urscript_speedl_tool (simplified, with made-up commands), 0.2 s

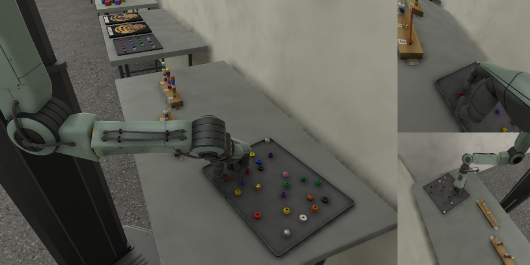R 64 567 536, 0 100 0, 57 0 82, 11, tips 22 35 129, 24 78 131, 8 52 89, -13 48 80. Base. Camera 594, -2 61 79, 100 3 0

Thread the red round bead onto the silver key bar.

speedl(in_tool([0.002, 0.018, 0.050, 0.00, 0.00, 0.00]), a=5)
rq_move(239)
set_thumb([-0.001, 0.020, 0.000])
set_index([0.000, -0.016, 0.000])
set_middle([0.000, 0.000, 0.000])
set_ring([0.000, 0.000, 0.000])
set_base([0.000, 0.000, 0.00])
